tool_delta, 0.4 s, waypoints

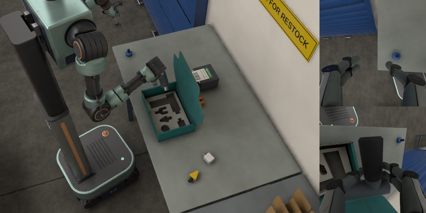R -41 1303 1110, -11 85 52, -24 -53 81, 37, tips 0 -27 145, 12 27 146, -12 27 147. L -240 1277 1498, 30 91 28, 27 20 -94, 58, tips 0 38 145, 12 -37 147, -12 -37 147. Base. Camera 1475, 0 82 57, 100 0 0

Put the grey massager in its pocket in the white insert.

R465402521546481490486t500526490i500479494m500479494 L500500500500500500501t500500500i500500500m500500500 B500500500
